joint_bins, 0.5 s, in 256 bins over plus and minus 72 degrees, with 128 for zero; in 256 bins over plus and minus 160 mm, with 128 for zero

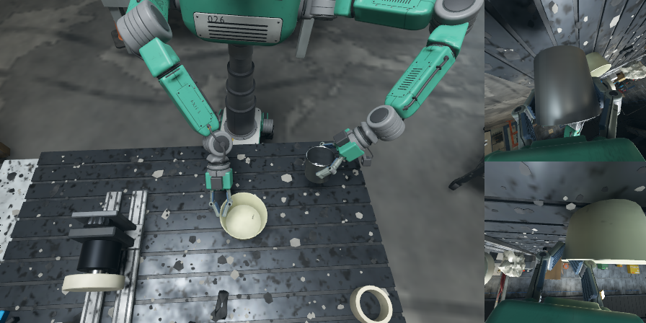R joints 110 -11 32 74 -120 -31 121, 697 17 63, 74 12 -67, -5 99 12, 5. L joints 124 58 38 104 -30 -32 -88, 538 292 136, 27 -67 -69, 96 11 26, 82. Torso joints 323. Base. Camera 946 103 858, -48 -5 -88, -10 99 0

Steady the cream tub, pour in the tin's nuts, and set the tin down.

128 128 128 128 128 128 128 0 117 101 138 109 126 145 124 159 128 128 128 128
